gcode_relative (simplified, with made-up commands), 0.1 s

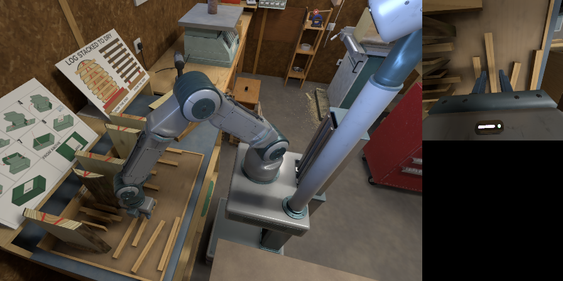R 472 288 70, -1 -1 -100, -100 0 1, 28. Base. Camera 160 547 844, 14 -67 -73, -97 -23 2

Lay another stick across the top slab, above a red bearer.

G91 G1 X0.9 Y0.1 Z-0.2
